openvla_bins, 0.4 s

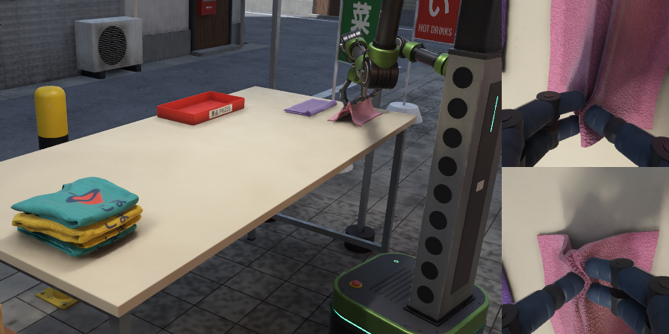R 479 -300 2355, -20 87 44, 83 40 -40, 1, tips 0 -10 143, 12 8 144, -12 8 144. L 377 -246 2198, -27 84 47, 87 42 -26, 0, tips 0 8 142, 12 -9 145, -12 -9 145. Base. Camera 603, 4 -94 -35

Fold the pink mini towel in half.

108 101 133 140 122 146 0 128 128 128 128 128 128 128 128 128 107 102 133 141 121 148 0 128 128 128 128 128 128 128 128 128 128 128 128
